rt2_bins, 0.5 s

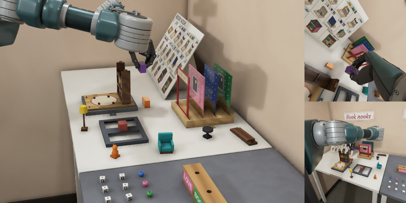R 504 -203 986, -9 -18 -98, 86 -52 2, 17, tips 15 30 125, 24 61 126, 7 62 125, -10 42 56, -22 42 51. Base. Camera -440 -1279 1462, 62 67 -40, 74 -68 1

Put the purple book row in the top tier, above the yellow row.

0 130 207 138 128 128 127 249 128 128 128 128 128 128 128 128 128 128 128 128 128 128 128 128 128 128
